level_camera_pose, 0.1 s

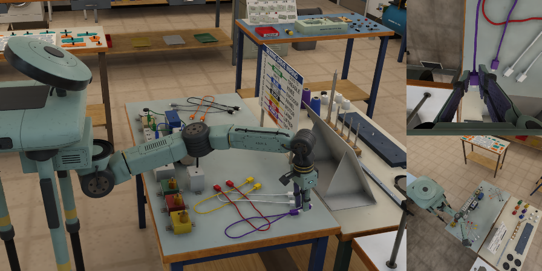R 351 967 1272, 12 99 4, -36 1 93, 18. Base. Camera 1060, 1 49 87, 100 -1 0
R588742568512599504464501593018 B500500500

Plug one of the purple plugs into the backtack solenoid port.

R587741568513599505467500594008
